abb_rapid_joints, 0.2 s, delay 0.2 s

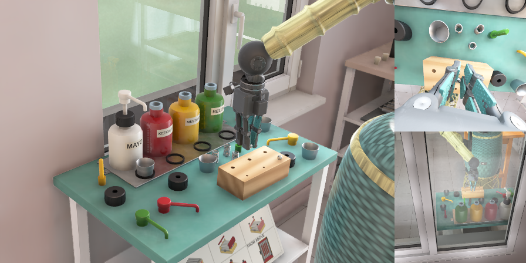R joints 142 25 39 120 -52 -54 60, 607 -88 108, -1 0 -100, 0 -100 0, 12. Torso joints 454. Camera -298 719 751, 72 -51 -46, -56 -83 5
MoveAbsJ [142.5,25.3,38.6,120.2,-52.5,-53.9,60.2], vmax, fine, tool0;
g_MoveTo 11.7;
Set_torso [453.7];

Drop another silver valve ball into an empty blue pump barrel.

MoveAbsJ [138.7,23.2,41.8,106.5,-48.9,-61.4,52.9], vmax, fine, tool0;
g_MoveTo 9.8;
